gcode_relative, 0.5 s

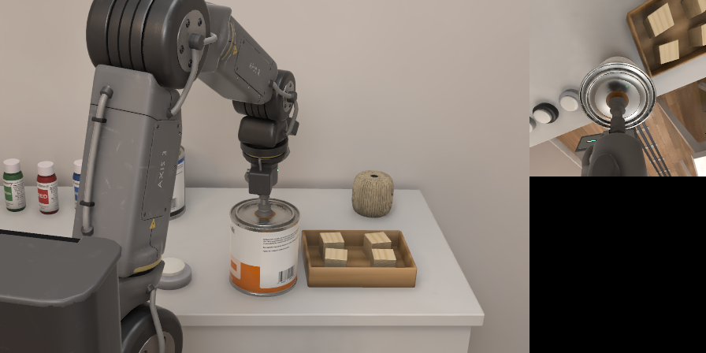R 472 -91 120, 11 -1 -99, 0 -100 1, 0. Base. Camera -633 -280 670, 90 16 -40, 18 -98 3

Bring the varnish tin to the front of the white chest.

G91 G1 X0.2 Y-0.4 Z-2.8 A0.1 B0.2 C0.0 S40.0
